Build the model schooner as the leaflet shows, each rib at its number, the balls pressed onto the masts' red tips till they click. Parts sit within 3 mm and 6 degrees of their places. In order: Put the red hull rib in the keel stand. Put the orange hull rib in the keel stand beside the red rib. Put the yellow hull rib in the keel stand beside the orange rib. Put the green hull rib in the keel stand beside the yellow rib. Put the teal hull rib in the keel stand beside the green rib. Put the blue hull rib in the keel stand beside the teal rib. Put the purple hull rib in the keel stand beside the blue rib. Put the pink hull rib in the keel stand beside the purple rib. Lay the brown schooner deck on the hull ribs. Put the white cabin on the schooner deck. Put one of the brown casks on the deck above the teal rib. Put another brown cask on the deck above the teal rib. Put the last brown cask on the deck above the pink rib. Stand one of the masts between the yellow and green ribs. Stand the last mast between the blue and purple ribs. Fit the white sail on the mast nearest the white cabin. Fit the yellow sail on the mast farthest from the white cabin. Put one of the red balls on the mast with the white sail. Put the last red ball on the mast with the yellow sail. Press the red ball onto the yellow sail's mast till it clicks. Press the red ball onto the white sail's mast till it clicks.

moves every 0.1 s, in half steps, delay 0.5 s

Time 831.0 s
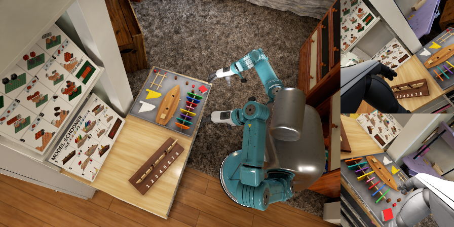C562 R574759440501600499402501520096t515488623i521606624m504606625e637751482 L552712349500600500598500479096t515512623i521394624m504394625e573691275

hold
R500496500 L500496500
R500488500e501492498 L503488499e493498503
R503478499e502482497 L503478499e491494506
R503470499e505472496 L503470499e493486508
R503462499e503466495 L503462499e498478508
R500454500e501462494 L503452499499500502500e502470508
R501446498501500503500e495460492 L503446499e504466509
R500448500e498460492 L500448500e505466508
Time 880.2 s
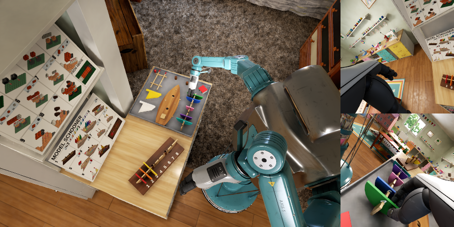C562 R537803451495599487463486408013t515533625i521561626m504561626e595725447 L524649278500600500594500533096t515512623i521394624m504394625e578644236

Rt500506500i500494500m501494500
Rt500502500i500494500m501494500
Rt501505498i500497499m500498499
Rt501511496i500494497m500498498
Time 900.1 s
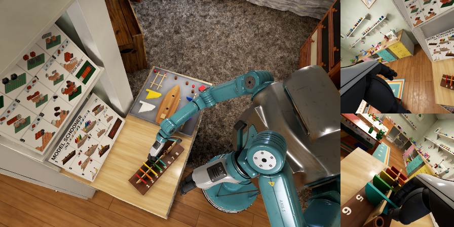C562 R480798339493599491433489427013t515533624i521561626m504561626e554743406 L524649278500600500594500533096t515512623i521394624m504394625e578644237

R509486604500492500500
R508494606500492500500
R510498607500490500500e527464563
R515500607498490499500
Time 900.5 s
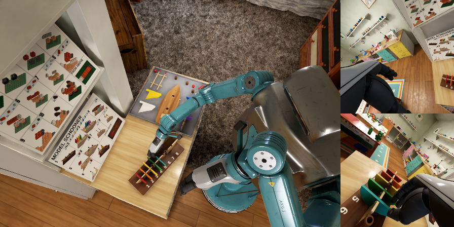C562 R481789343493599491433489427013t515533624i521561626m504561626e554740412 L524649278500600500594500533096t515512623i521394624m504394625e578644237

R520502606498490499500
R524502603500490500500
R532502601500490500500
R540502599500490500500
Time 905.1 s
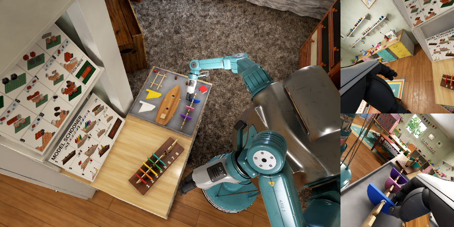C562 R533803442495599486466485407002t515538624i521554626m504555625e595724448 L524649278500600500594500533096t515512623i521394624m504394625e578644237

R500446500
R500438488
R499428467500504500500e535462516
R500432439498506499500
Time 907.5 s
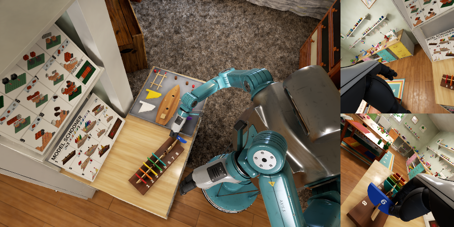C562 R507777362491599488440485421001t515538624i521554626m504554625e580739432 L524649278500600500594500533096t515512623i521394624m504394625e578644237

R490516494
hold
hold
R500504500505500499500
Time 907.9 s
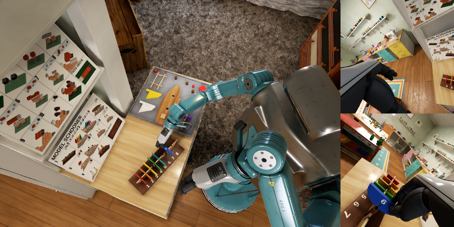C562 R491779349491599488436485425001t515538624i521554626m504554625e565745415 L524649278500600500594500533096t515512623i521394624m504394625e578644237

R500508500509500496500
R500518500
R502530501503500499500
R502532501
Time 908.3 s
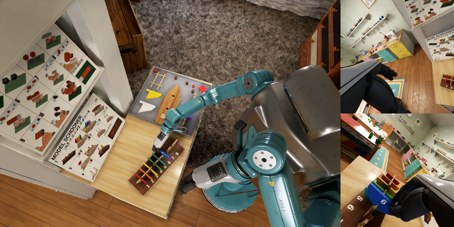C562 R486784345491599488435485426001t514538624i521554626m504555625e563746411 L524649278500600500594500533096t515512623i521394624m504394625e578644237

R500524500
R500514500
hold
hold
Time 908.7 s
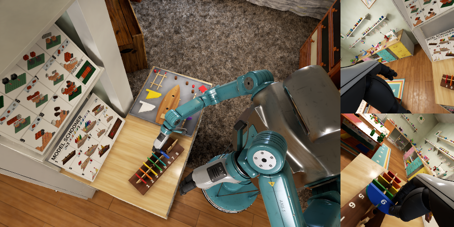C562 R486785345492599492435489425001t514538624i521554626m504555625e562746410 L524649278500600500594500533096t515512623i521394624m504394625e578644237

hold
hold
R498500499498498499500
R498504499
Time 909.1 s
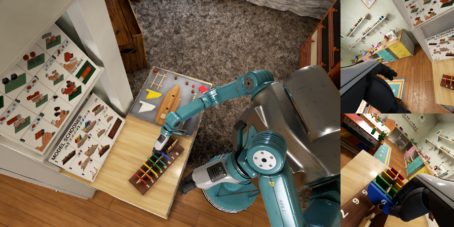C562 R486791345492599493435489425001t514538624i521554626m504555625e563746409 L524649278500600500594500533096t515512623i521394624m504394625e578644237

R499508502
R500510500
R500510500
R500512500
R500516500
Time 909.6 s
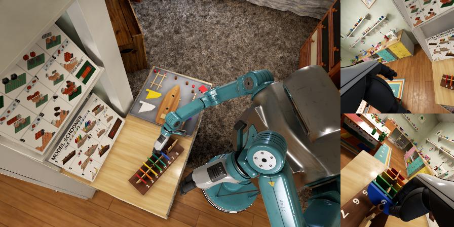C562 R486791345492599492435489425001t514538624i521554626m504555625e563746409 L524649278500600500594500533096t515512623i521394624m504394625e578644237

R500522500
R500524500
R500518500
hold
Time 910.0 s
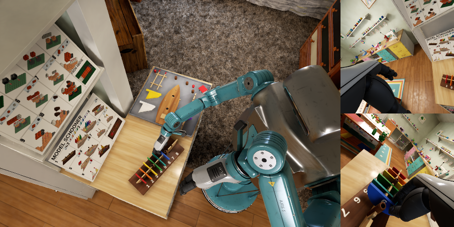C562 R486793345492599492435489424001t514538624i521554625m504555626e563746409 L524649278500600500594500533096t515512623i521394624m504394625e578644237

hold
hold
Rt500507498i500495499m501497499
Rt500499500i500499500m500499500
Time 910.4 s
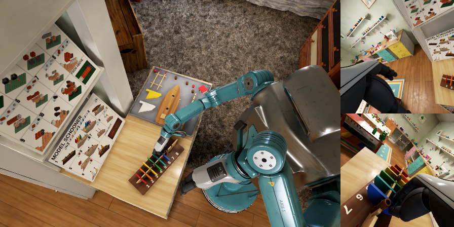C562 R486797345492599492435489424001t514538624i521554625m504555626e563747408 L524649278500600500594500533096t515512623i521394624m504394625e578644237

Ri500501500m500501500
Rt500499500i500502500m500502500
Rt500499500i500503500m500503500
Rt500498500i500503500m500503500
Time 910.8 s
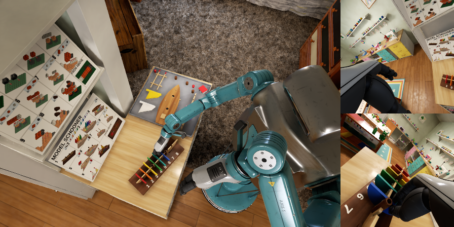C562 R486798345492599492435489424001t514538624i521554626m504555626e563747408 L524649278500600500594500533096t515512623i521394624m504394625e578644237

Rt500496499i500504499m500504499
Rt501497500
hold
hold
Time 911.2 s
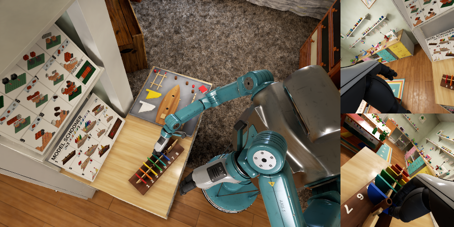C562 R486798345492599492435489424005t514536625i521556626m504557626e563747408 L524649278500600500594500533096t515512623i521394624m504394625e578644237

hold
hold
R500488500
R500466500
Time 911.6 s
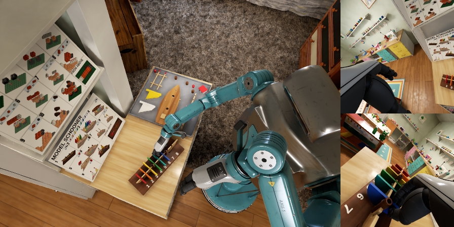C562 R486798345492599492435489424012t515533624i521560625m504560625e563747408 L524649278500600500594500533096t515512623i521394624m504394625e578644237

R511454521
R530458555500496500500
R547470585500492500500
R554482596498488499500e548468590
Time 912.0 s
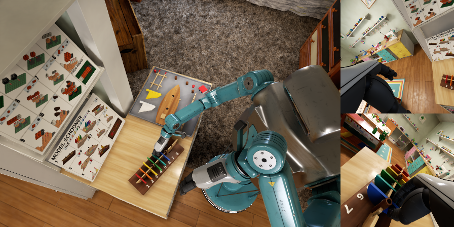C562 R486798345492599492435489424013t515533625i521561625m504561625e563747408 L524649278500600500594500533096t515512623i521394624m504394625e578644237

R555492599498484499500e549460588
R553498598498482499500e549452586
R553500598498482499500e548446578
R553502598497484501500
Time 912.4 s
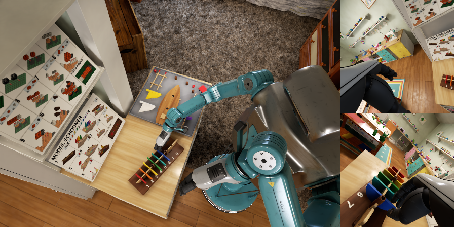C562 R490789353492599492437489423013t515533625i521561625m504561625e565745415 L524649278500600500594500533096t515512623i521394624m504394625e578644236

R553504598497484501500
R553506598498484499500
R553512598498484499500
R552518595498484499500
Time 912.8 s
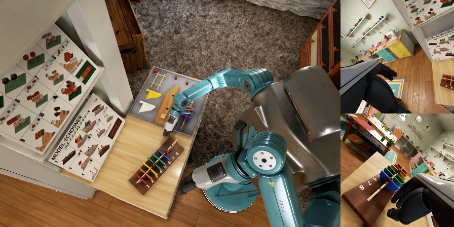C562 R500787371493599490445488418013t515533625i521561625m504561625e575737434 L524649278500600500594500533096t515512623i521394624m504394625e578644237

R544526578500486500500
R530532555500490500500
R516528531
hold
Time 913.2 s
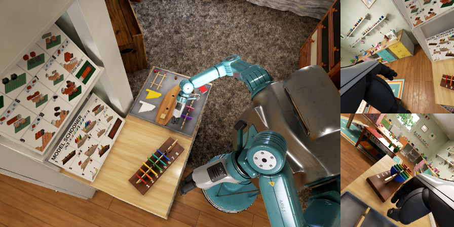C562 R512788394494599487456486411013t515533625i521561625m504561625e586726446 L524649278500600500594500533096t515512623i521394624m504394625e578644237

R502504501
hold
hold
R499508502
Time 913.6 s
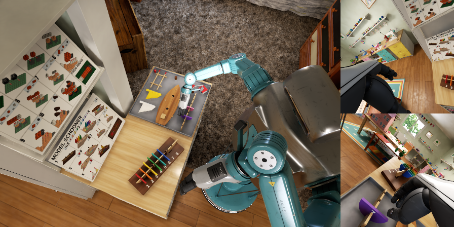C562 R520793409495599485463484408013t515533625i521561625m504561625e594724448 L524649278500600500594500533096t515512623i521394624m504394625e578644237

R499516502
R499522502
R498526499
R498528499
R500528500
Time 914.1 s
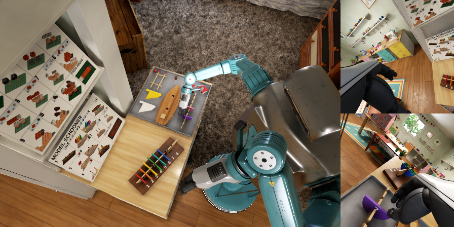C562 R521794410495599486463485408013t515533625i521561625m504561625e594725448 L524649278500600500594500533096t515512623i521394624m504394625e578644237

R500520500
R500512500
R500506500
hold
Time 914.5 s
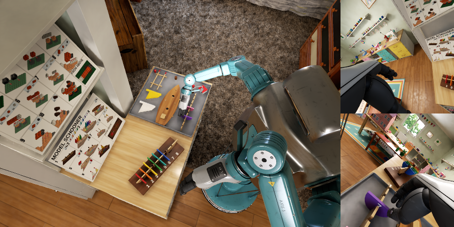C562 R520799410495599486463485408013t515533625i521561625m504561625e593727446 L524649278500600500594500533096t515512623i521394624m504394625e578644237

hold
hold
Rt500506500i500496500m500495500
hold
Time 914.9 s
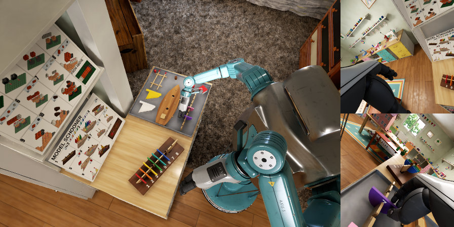C562 R520803410495599486463485408013t515533625i521561625m504561625e592730444 L524649278500600500594500533096t515512623i521394624m504394625e578644237

Rt500506500i500496500m500495500
Rt500506500i500496500m500495500
Rt500501500i500496500m501500500
Rt500503499i500499500m500499499
Rt501509497i500497499m500497499
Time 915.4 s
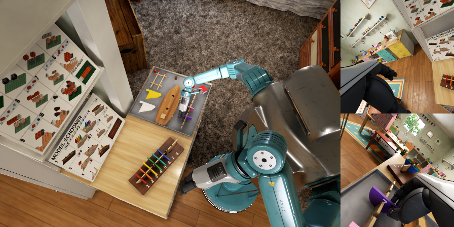C562 R521803410495599486463485408009t515535625i521559625m504559625e592730444 L524649278500600500594500533096t515512623i521394624m504394625e578644237

Rt501515495i499494497m500495498
Rt502517494i499491496m501494497
hold
Rm500494497
